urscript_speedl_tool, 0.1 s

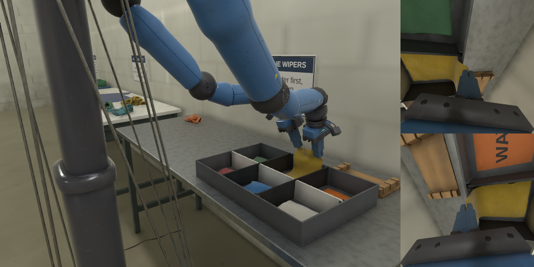R 416 396 1003, 20 96 21, -82 28 -50, 3. L 372 390 1097, 35 94 -5, 82 -28 50, 2. Base. Camera 512, -1 29 96, 100 5 0

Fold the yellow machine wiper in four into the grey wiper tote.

speedl(in_tool([-0.003, 0.050, -0.022, -0.10, 0.01, 0.01]), a=5) # right
rq_move(255) # right
speedl(in_tool([-0.016, -0.068, -0.030, 0.09, 0.02, -0.03]), a=5) # left
rq_move(255) # left
set_base([0.000, 0.000, 0.00])
